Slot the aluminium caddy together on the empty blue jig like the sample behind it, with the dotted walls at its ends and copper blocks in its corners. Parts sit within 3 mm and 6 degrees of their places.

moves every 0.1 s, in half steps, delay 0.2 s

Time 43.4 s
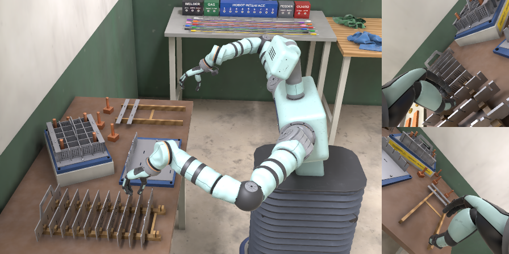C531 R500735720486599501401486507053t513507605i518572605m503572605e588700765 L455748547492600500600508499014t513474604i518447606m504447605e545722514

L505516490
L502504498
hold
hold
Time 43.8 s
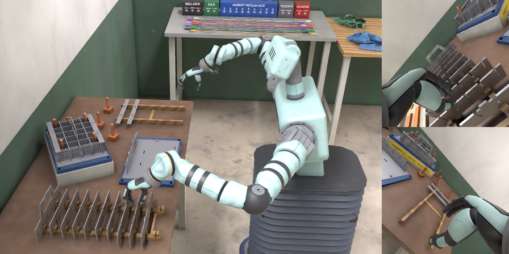C531 R500735720486599501401486507053t513507605i518572605m503572605e588700765 L456752541491600500600509498014t513474604i518447606m504447605e550722510

hold
hold
L502498502
L502498504
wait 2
L504496500
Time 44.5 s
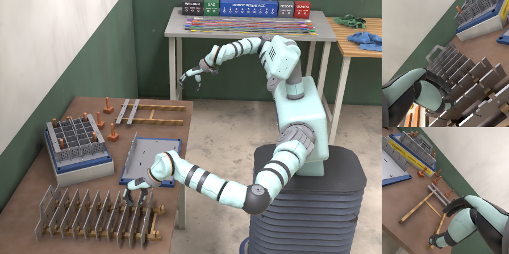C531 R500735720486599501401486507053t513507605i518572605m503572605e588700765 L456752541491600500600509498014t513474604i518447606m504447605e550723510

hold
L502504498
L500518496502500500500
L500530496
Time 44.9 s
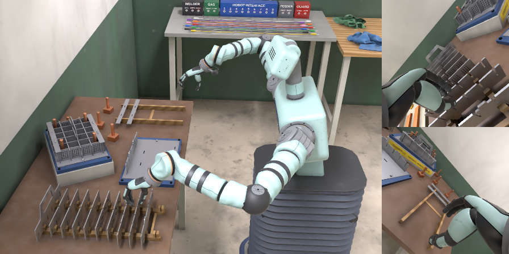C531 R500735720486599501401486507053t513507605i518572605m503572605e588700765 L456752541491600500600509498014t513474604i518447606m504447605e550723510

L502534496
L504530498e502508500
L502524500
L502514500
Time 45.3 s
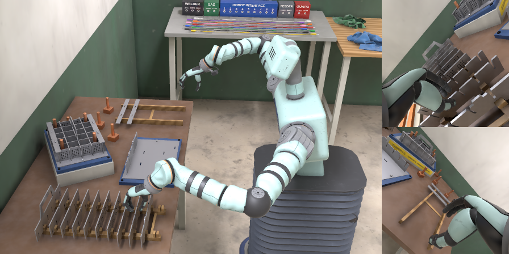C531 R500735720486599501401486507053t513507605i518572605m503572605e588700765 L456759540491600501600509498014t513474604i518447606m504447605e551725510

hold
L502498500
Lt500497500i500504500m500503500
Lt500495500i500507500m500505500
Li500507499m500505500
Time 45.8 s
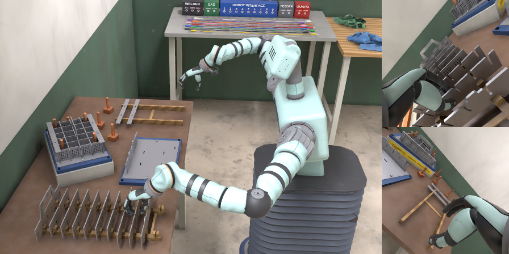C531 R500735720486599501401486507053t513507605i518572605m503572605e588700765 L456762540491600501600509498014t513474604i518447606m504447605e551726510

Lt500495500i500507499m500505500
Lt500496500i500506500m500505500
Lt500496500m500505500
Lt500498499i500502499m500501499
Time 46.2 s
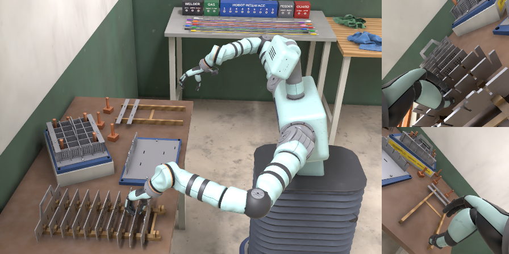C531 R500735720486599501401486507053t513507605i518572605m503572605e588700765 L456762540491600501600509498003t513469604i518454605m504453606e551726510

Lt501493497i499505497m500502498
Lt501488495i499508496m500504497
Lt501487495i499509496
hold
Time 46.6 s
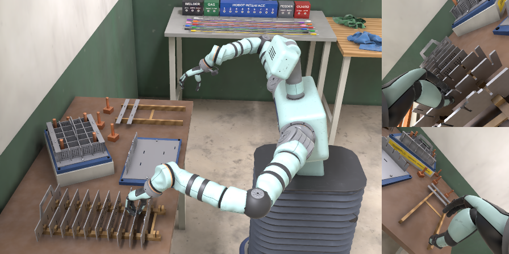C531 R500735720486599501401486507053t513507605i518572605m503572605e588700765 L455762540491600501600509498000t513468604i518456605m504454606e551726510

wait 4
L504494498
hold
hold
L502478500
L502458500
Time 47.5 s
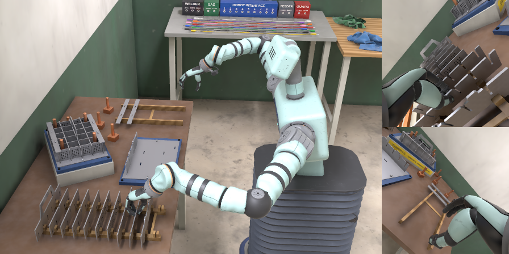C531 R500735720486599501401486507053t513507605i518572605m503572605e588700765 L456762540491600501600509498000t513467604i518456605m503455605e551726510

L504434500
L504418504
L502414518500500502500
L502420538500500504500
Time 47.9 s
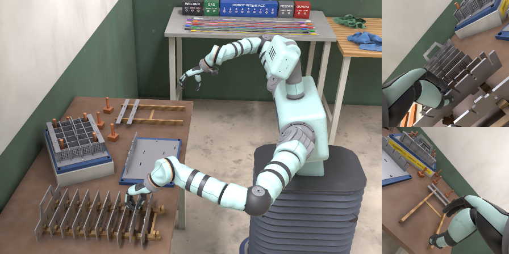C531 R500735720486599501401486507053t513507605i518572605m503572605e588700765 L456754540491600501600509498000t512467604i518456605m503455605e551723510

L503450567501500508500
L505482591501502512500
L506496601501502514500
L505498603501500514500
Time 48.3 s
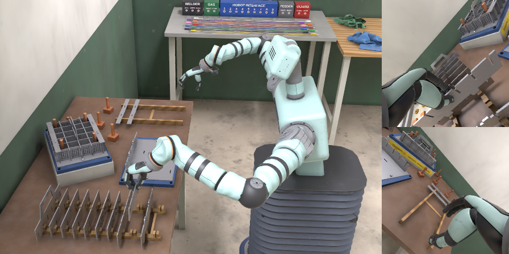C531 R500735720486599501401486507053t513507605i518572605m503572605e588700765 L456739549488599501599512498000t512467604i518456605m503455605e547718512

L505500603501502514500
L505498603503502514500
L505498603503502512500
L505500603501502512500
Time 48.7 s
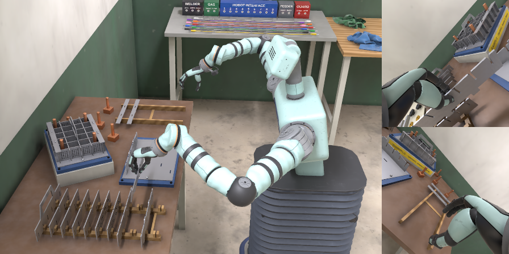C531 R500735720486599501401486507053t513507605i518572605m503572605e588700765 L456740571478597501597522497000t512467604i518456605m503455605e539721518

L504498601501502514500
L506498601503502514500
L506500601503500514500
L506500601501500514500
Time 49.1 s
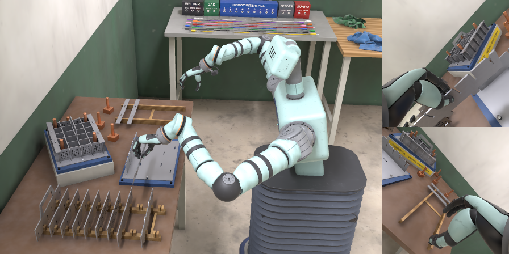C531 R500735720486599501401486507053t513507605i518572605m503572605e588700765 L456740594468595502595532496000t512467604i518456605m503455605e529726530

L506498601501502514500
L506502599501502514500
L505516589501502512500e480516572
L504534575501502510500e490520559
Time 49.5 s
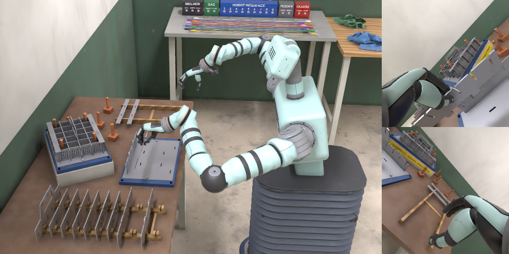C531 R500735720486599501401486507053t513507605i518572605m503572605e588700765 L456740617459591503591542496000t512467604i518456605m503455605e521731547

L504550543e500528534
L505562513e507532509
L502554498502500502500e508526497
L502538496
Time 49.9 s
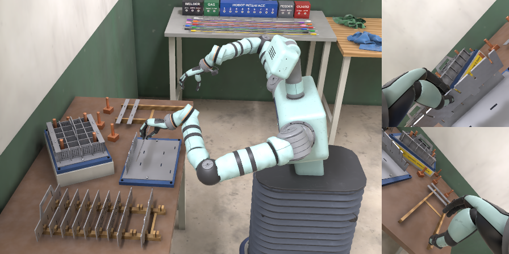C531 R500735720486599501401486507053t513507605i518572605m503572605e588700765 L456748633452588503588548496000t512467604i518456605m503455605e519736560

L502520498
hold
hold
hold
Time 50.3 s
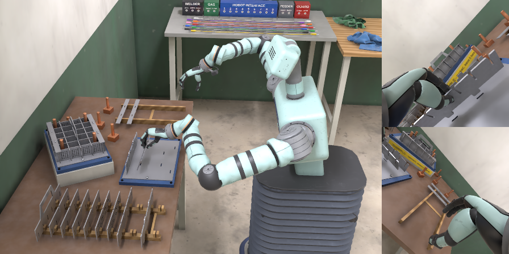C531 R500735720486599501401486507053t513507605i518572605m503572605e588700765 L456757633452587503587549496000t512467604i518456605m503455605e520740559

L502496496
hold
hold
hold
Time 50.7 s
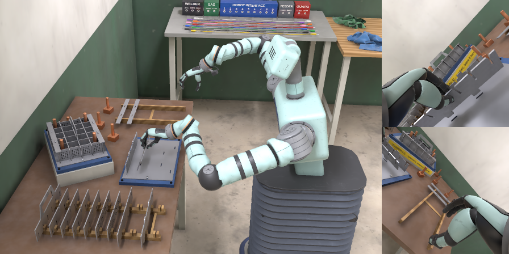C531 R500735720486599501401486507053t513507605i518572605m503572605e588700765 L456757633452587503587548496000t512467604i518456605m503455605e520740559

hold
L502496496
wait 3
L502498498500498502500
L500502498502498502500
L500502498504498504500
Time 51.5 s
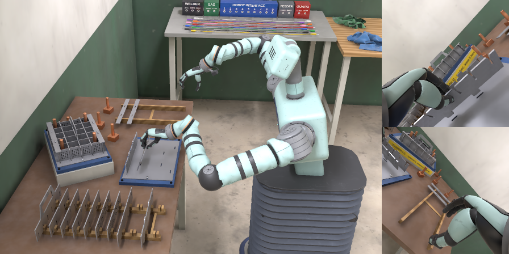C531 R500735720486599501401486507053t513507605i518572605m503572605e588700765 L456757633452587503587548496000t512467604i518456605m503455605e520740559

L500502498504496504500
hold
hold
hold
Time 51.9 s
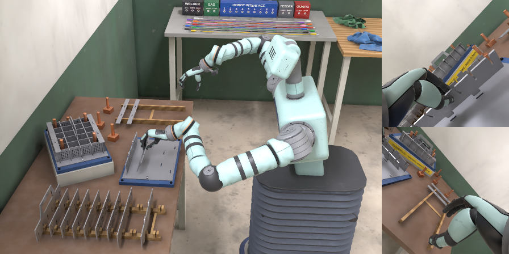C531 R500735720486599501401486507053t513507605i518572605m503572605e588700765 L456758633449586504586551499000t512467604i518456605m503455605e521742560

L504500498
L504504498
L506502497
L506500497
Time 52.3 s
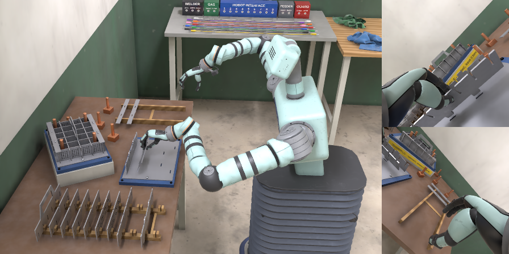C531 R500735720486599501401486507053t513507605i518572605m503572605e588700765 L456759633449586504586551499000t512467604i518456605m503455605e521742560

L506498499
L508498499
L508498497
L504498496500500498500
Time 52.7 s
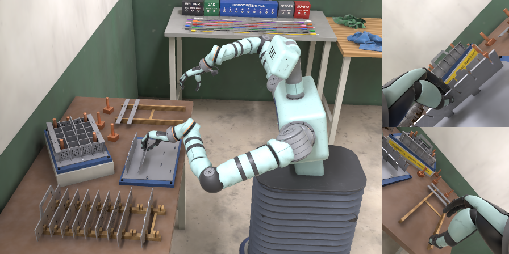C531 R500735720486599501401486507053t513507605i518572605m503572605e588700765 L457760633449586504586551499000t512467604i518456605m503455605e521743560

L496496498497500486500
L486494499497500472500
L480492500498500466500
L478494500498500464500e483464528
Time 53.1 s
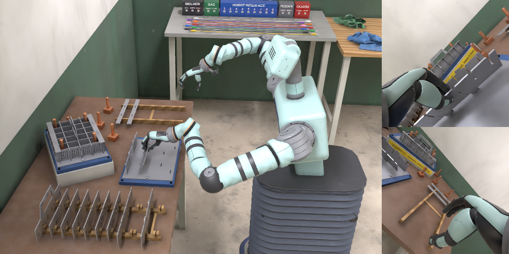C531 R500735720486599501401486507053t513507605i518572605m503572605e588700765 L457760633453588503588547499000t512467604i518456605m503455605e521743560

L478496500498500464500e485462531
L480496500500500466500
L490494499500500480500
hold
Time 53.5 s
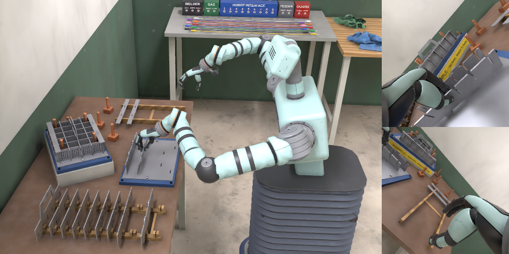C531 R500735720486599501401486507053t513507605i518572605m503572605e588700765 L452761633479598501598521498000t512467604i518456605m503455605e518735566

L502494498500500500500
hold
hold
L502500498
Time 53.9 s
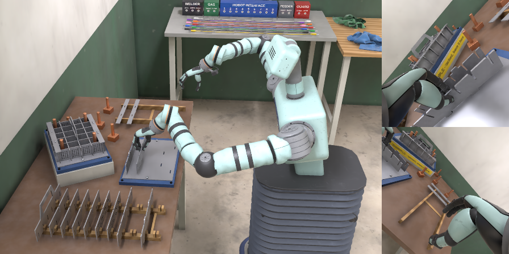C531 R500735720486599501401486507053t513507605i518572605m503572605e588700765 L451760633488599501599512498000t512467604i518456605m503455605e517733568

L502504498500500500500
L502506498
L502504498500500498500
hold
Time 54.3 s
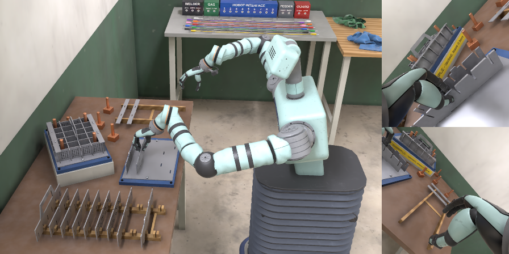C531 R500735720486599501401486507053t513507605i518572605m503572605e588700765 L451761633488599501599512498000t512467604i518456605m503455605e517734568

Lt501491497i499507497
Lt500497499i500502499m500501499
Lt500501500i500499500m500499500
Lt500501500i500499500m500499500
Lt500502500i500498500m500498500
Lt500502500i500498500m500497500
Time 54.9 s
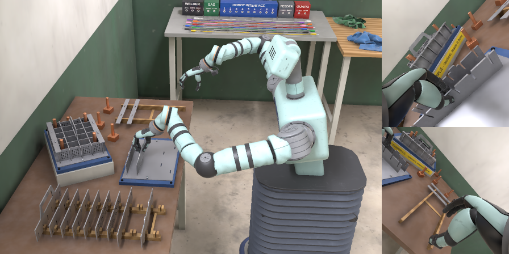C531 R500735720486599501401486507053t513507605i518572605m503572605e588700765 L451762634489599501599511498001t512468604i518455605m503454605e517734569

Lt500505500i500494500m500494500
Li500494500
Lt501503500
hold
hold
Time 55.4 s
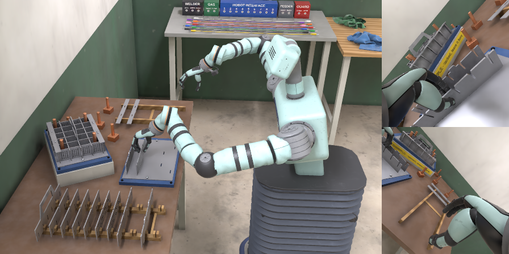C531 R500735720486599501401486507053t513507605i518572605m503572605e588700765 L451762634489599501599511498011t512472604i518450605m503448605e517734569

L502496498t500501500
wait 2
L502478498
L502458496
L503438490
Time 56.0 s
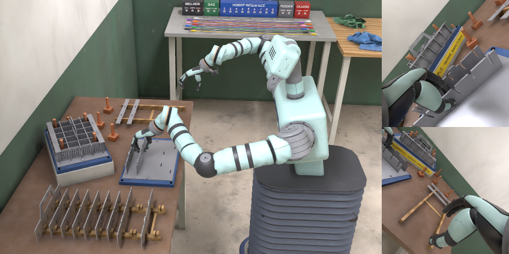C531 R500735720486599501401486507053t513507605i518572605m503572605e588700765 L451762634489599501599511498014t513474604i518448605m503447605e517734569

L502430480
L499448448
L497474413
L497490397
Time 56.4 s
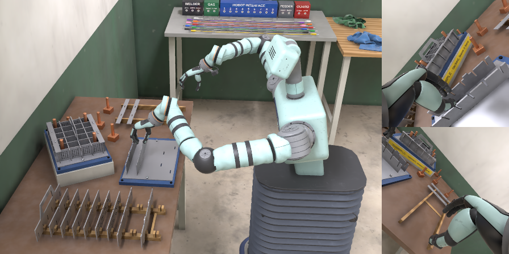C531 R500735720486599501401486507053t513507605i518572605m503572605e588700765 L451749630489599501599511498014t513474604i518448605m503447605e516729568

L497496395
L497498395
L497496397
L494496399498500498500
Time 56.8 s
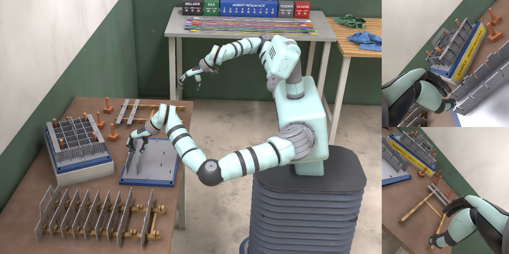C531 R500735720486599501401486507053t513507605i518572605m503572605e588700765 L450747608489599501599511498014t513474604i518448605m503447605e519729552

L494498399
L497498397
L497496397
L497498397
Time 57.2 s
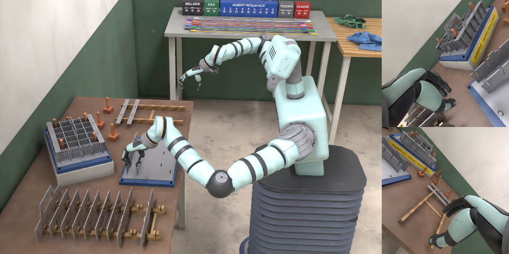C531 R500735720486599501401486507053t513507605i518572605m503572605e588700765 L448748586490599500599510498014t513474604i518448605m503447605e526729537

L497498397
L497498397500500498500
L496498399
L496498405
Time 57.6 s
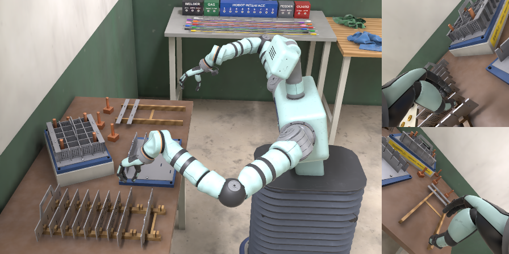C531 R500735720486599501401486507053t513507605i518572605m503572605e588700765 L447748563490600500600510498014t513474604i518448605m503447605e534728525

L497502413
L500514442
L501524472
L501516490
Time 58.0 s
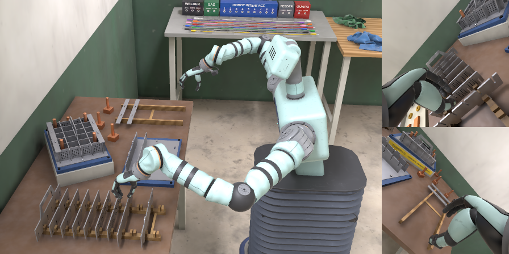C531 R500735720486599501401486507053t513507605i518572605m503572605e588700765 L446749544491600501600509498014t513474604i518448605m503447605e540727519

hold
hold
hold
hold
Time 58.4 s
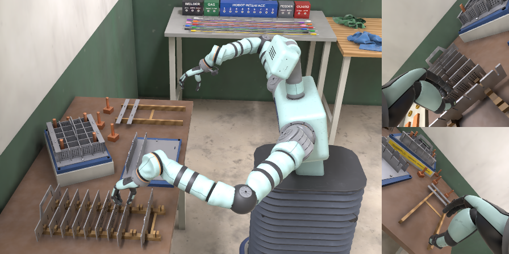C531 R500735720486599501401486507053t513507605i518572605m503572605e588700765 L446752541491600500600509498014t513474604i518448605m503447605e541728518

L504498502
hold
hold
hold
L502512498
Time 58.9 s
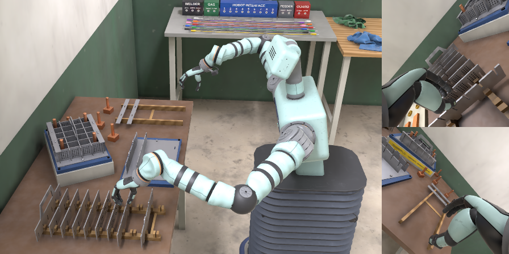C531 R500735720486599501401486507053t513507605i518572605m503572605e588700765 L446752542491600500600509498014t513474604i518448605m503447605e541728518

L500526496
L501532494
L500532496500498500500
L502528498
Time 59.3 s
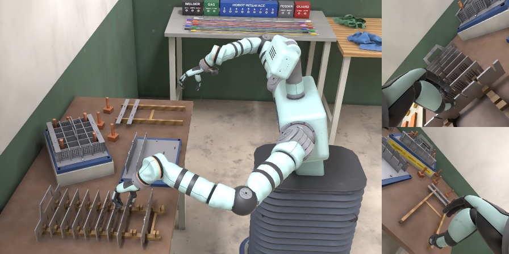C531 R500735720486599501401486507053t513507605i518572605m503572605e588700765 L446756541491600500600509498014t513474604i518448605m503447605e542730518

L502520500
L504510502
hold
hold
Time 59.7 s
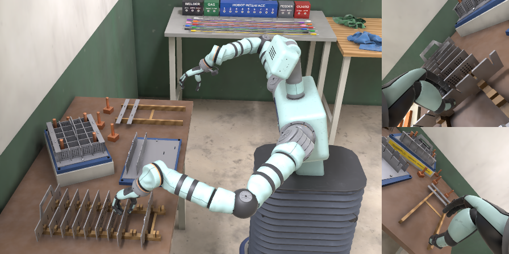C531 R500735720486599501401486507053t513507605i518572605m503572605e588700765 L446762541491600500600509499014t513474604i518448605m503447605e543733518

Lt500498500i500502500m500503500
Lt500496500i500504500m500505500
Li500505500m500505500
Lt500496500i500505500m500505500
Lt500497500i500505500m500505500
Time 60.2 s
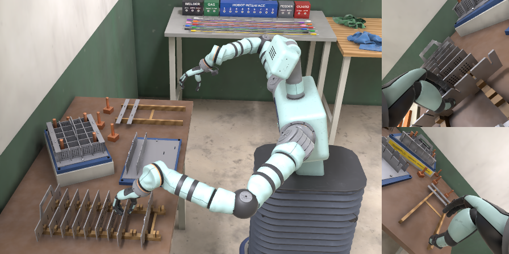C531 R500735720486599501401486507053t513507605i518572605m503572605e588700765 L446762541491600500600509499010t513472604i518449605m503450605e543733518

Lt500497500i500505500m500505500
Lt500496501i500505500m501500500
L502498498t500499500i500502499m500502499
Lt501495498i500504498m500503498
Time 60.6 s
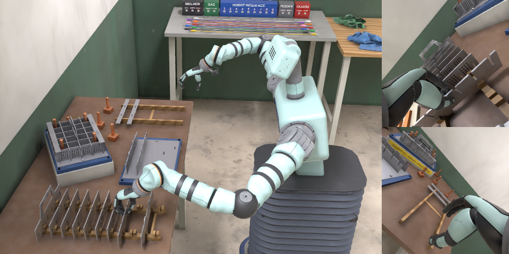C531 R500735720486599501401486507053t513507605i518572605m503572605e588700765 L446762541491600500600509499002t513469604i518455606m503455606e543733518

Lt501490495i499507496m500505497
Lt501487494i499508496m501506497
Lt501488495
hold
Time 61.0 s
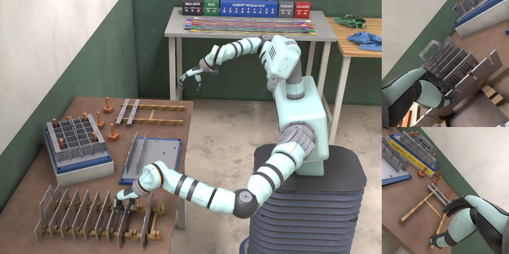C531 R500735720486599501401486507053t513507605i518572605m503572605e588700765 L446763541491600500600509499000t513468604i518456605m503455605e543733518

Lm500505498
hold
L504492500
L502476500
L502456500
L504434500
L504416504
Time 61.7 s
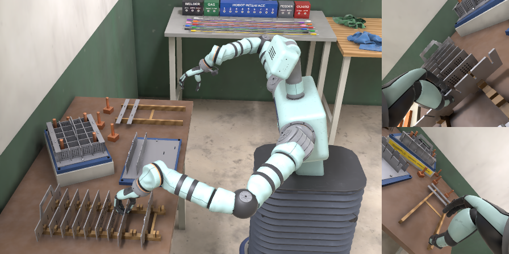C531 R500735720486599501401486507053t513507605i518572605m503572605e588700765 L446761541491600500600509499000t513467604i517457605m503455605e542732518

L510414519500500502500
L516422540500502504500
L525452567501502508500
L535484590501500512500
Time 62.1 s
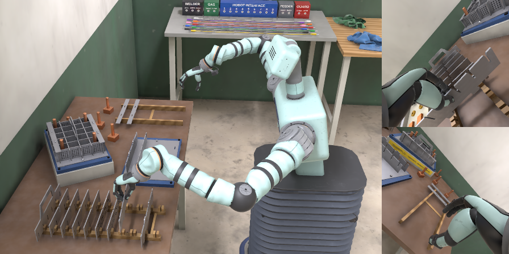C531 R500735720486599501401486507053t513507605i518572605m503572605e588700765 L447745542490600500600510499000t513467604i517456605m504456605e541725518

L538498598501500512500
L538498598501502512500
L538498598501502512500
L538500600503502512500
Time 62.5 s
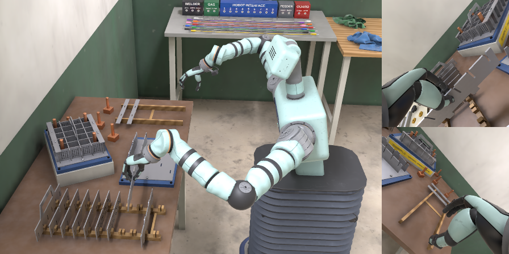C531 R500735720486599501401486507053t513507605i518572605m503572605e588700765 L453740560482598500598518498000t513467604i517456605m504456605e540725518

L538500600503502512500
L538498598501502514500
L538498596501502514500
L538500596501502512500
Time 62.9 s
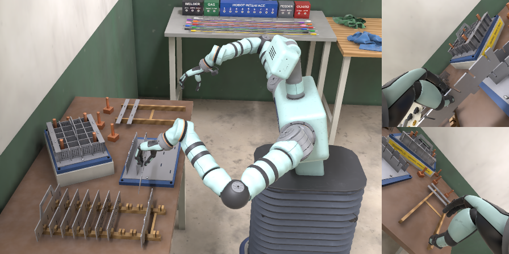C531 R500735720486599501401486507053t513507605i518572605m503572605e588700765 L460740583473596501596527497000t513467604i517456605m504456605e536728523

L538500598501502512500
L538498598503502512500
L536498598503502512500e464516577
L536502596501502512500e467516581
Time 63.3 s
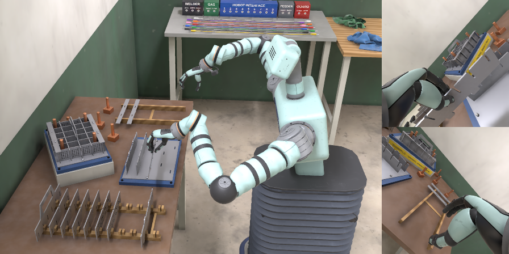C531 R500735720486599501401486507053t513507605i518572605m503572605e588700765 L468741604463593501593537496000t513467604i517456605m504456605e527733535

L535516588501502512500e478526578
L532532576501502510500e489532567
L520550544501500506500e500532536
L509562513e510528505
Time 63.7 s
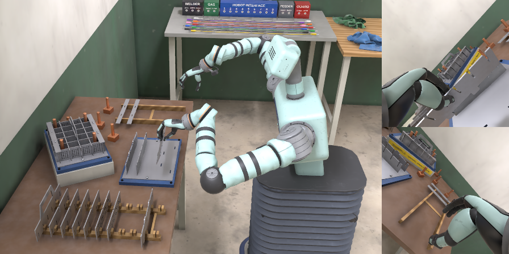C531 R500735720486599501401486507053t513507605i518572605m503572605e588700765 L475742626454589503589546496000t513467604i517456605m504456605e521737552

L504556498e511522491
L502540496
L502520496
hold
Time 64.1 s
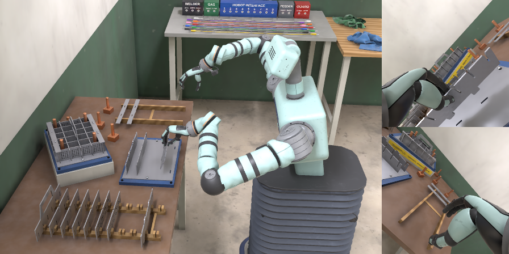C531 R500735720486599501401486507053t513507605i518572605m503572605e588700765 L477755632452588503587548496000t513467604i517456605m504456605e522744556

hold
hold
hold
hold
